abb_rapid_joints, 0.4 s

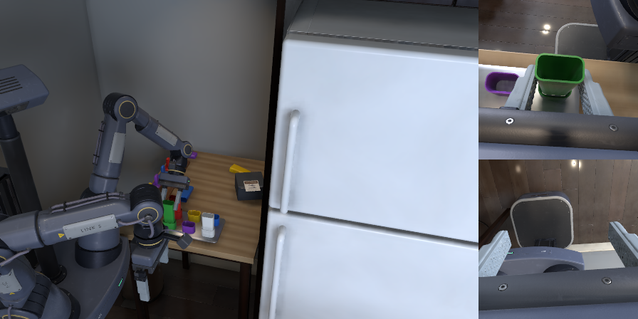R joints -10 14 19 79 -22 97 28, 418 -155 331, 0 0 -100, 0 -100 0, 110. L joints 54 11 -1 111 14 79 -150, 248 353 112, -1 -70 -71, -100 1 1, 45. Torso joints 494. Base. Camera 743 -785 1114, -17 82 -54, 98 22 3
T_ROB_R: MoveAbsJ [-10.0,14.4,18.8,79.1,-22.3,96.9,27.7], vmax, fine, tool0;
T_ROB_R: g_MoveTo 110.0;
T_ROB_L: MoveAbsJ [54.1,10.5,-0.5,111.2,13.7,79.4,-149.9], vmax, fine, tool0;
T_ROB_L: g_MoveTo 44.6;
Set_torso [494.4];
Set_base [0.0,0.0,0.0];

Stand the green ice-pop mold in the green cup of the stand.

T_ROB_R: MoveAbsJ [-10.0,14.3,18.8,79.1,-22.3,96.9,27.7], vmax, fine, tool0;
T_ROB_L: MoveAbsJ [54.6,14.0,-0.9,112.1,13.7,75.2,-151.7], vmax, fine, tool0;
T_ROB_L: g_MoveTo 40.5;
